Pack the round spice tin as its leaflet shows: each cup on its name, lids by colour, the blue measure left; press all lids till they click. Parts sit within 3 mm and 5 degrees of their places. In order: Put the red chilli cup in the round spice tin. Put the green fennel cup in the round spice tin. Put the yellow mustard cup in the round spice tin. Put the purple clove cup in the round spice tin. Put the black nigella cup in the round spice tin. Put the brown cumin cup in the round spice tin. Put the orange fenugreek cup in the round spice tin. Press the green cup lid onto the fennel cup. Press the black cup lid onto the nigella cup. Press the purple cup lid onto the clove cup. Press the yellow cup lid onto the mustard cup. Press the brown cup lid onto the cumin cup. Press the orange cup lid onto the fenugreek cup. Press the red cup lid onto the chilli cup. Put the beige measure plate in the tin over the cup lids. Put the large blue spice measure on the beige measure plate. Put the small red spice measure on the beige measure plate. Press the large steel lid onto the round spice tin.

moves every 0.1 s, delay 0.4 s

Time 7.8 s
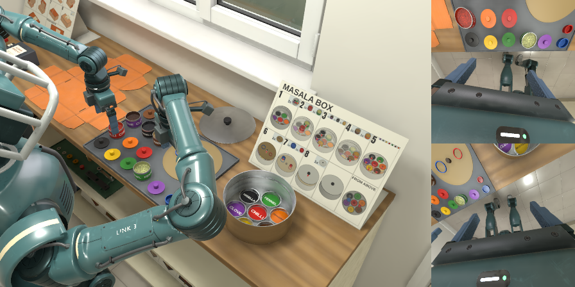C543 R477693437499600500556500417110e494651365 L419711497500600501556501417110e349640518

hold
B501498499
B502494498
B505489495
B507483493
B509478490
B511474489
B513471487
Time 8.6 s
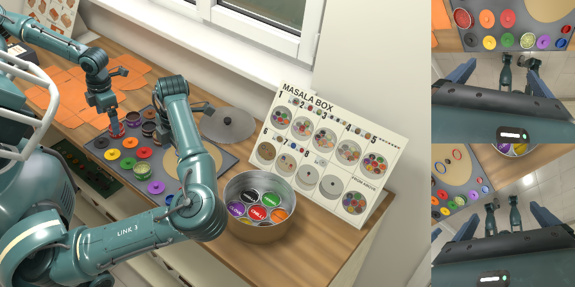C543 R478693436499600500556500417110e495651364 L421711496500600501555501417110e351640518

B514468486
B514465485
B514464485
B514464485
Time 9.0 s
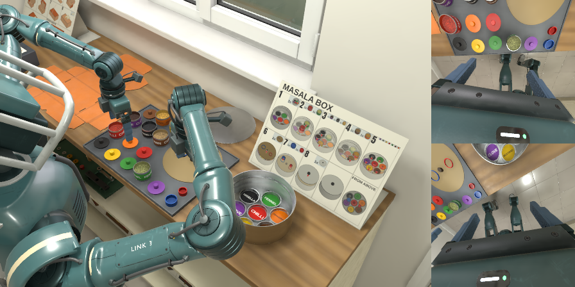C543 R489693426499600500553500415110e502651355 L433711488500600501553501415110e362640513

B514466485
B514468485
B513470487
B511473489
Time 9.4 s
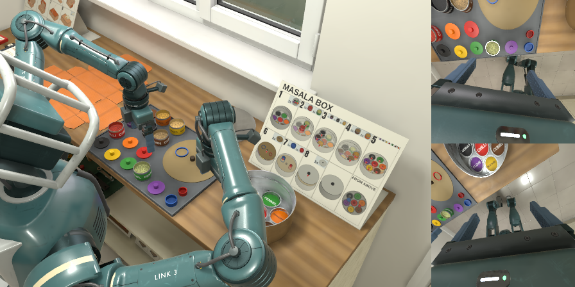C543 R504693412499600500549500413110e513651341 L451711476500600501549501413110e381640505

B509477490
B508482492
B506487494
B503493497
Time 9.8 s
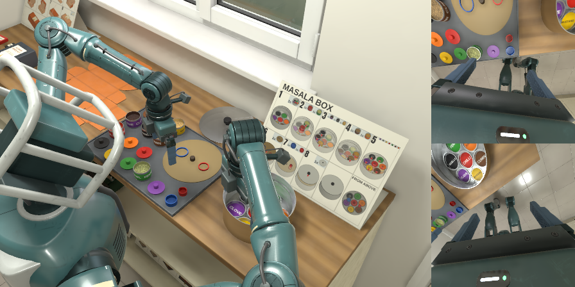C543 R517693398499600500546500411110e524651326 L467711465500600501545501411110e399640496

hold
hold
hold
hold
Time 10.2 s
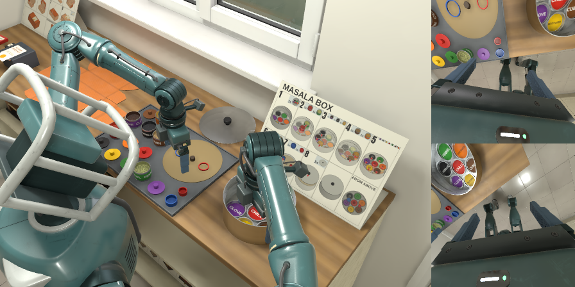C543 R524693391499600500543500410110e530651318 L475711458500600501543501410110e409640491

hold
hold
R507500491 L491504511500499500460
R515500481 L482508522500497500460
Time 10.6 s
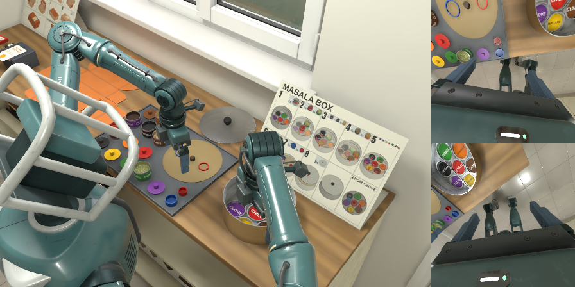C543 R523693391499600500543500410110e530651317 L475711458500600501543501410110e409640490

R521500474 L475511531500495500460
R525500470 L471513537500495500465
R527500468 L469514539500495500500
R527500468 L468515540500494500500
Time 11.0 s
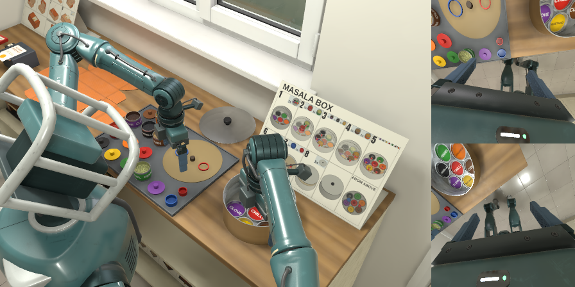C543 R526693388499600500544500410110e530652316 L472713462500600501544501410106e407641491

R526500469e495506476 L469515540501494500500
R523500472e494503479 L470515540501495500500e476590495
R519500477 L469515540501495501500e481576487
R514500483 L466515542501494502500e479551482
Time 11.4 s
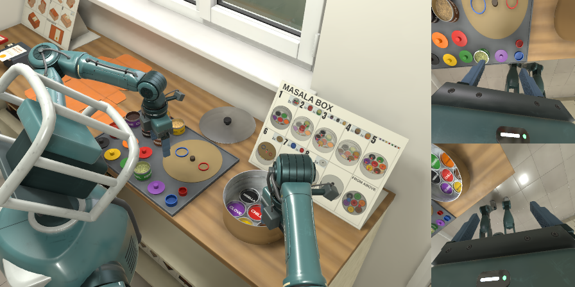C543 R535693377499600500544501410110e530656304 L461717476500600500550500413074e389658496

R507500491 L466514542501494501500e479527482
L465515542501493501500e477512483
L466515542501493501500e478503485
L467514541501494501500e483500488
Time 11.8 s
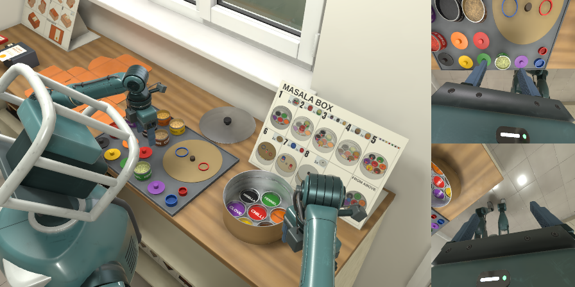C543 R546693364499600500544501410110e527658294 L446725495501600500558499418066e376695494

L467515541501495501500e486503489
L468517541501495500500e492505492
L470518540501494500500e495503495
L472518537501495501500
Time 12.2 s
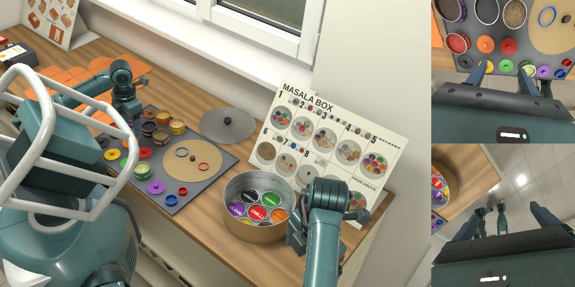C543 R547693363499600500544500410110e527659293 L431731513500600500565499424066e367703487

L477515529501496501500
L484512520501497500500
L492506511
hold
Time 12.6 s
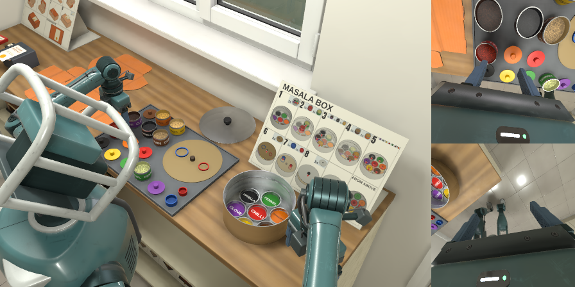C543 R547693363499600500544500410110e527659293 L418739530500600499571499430066e363705483

L500499501
hold
L500500500
hold
